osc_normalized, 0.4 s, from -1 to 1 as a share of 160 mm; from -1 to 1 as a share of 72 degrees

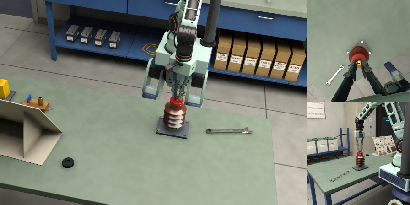R 462 78 199, 1 0 -100, -28 -96 0, 16. Base. Camera 1736 218 1205, -75 -14 -64, -25 97 8

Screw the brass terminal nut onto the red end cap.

[0.003, 0.001, 0.002, 0.010, -0.003, -0.659, 0.90, 0.000, 0.000, 0.000]
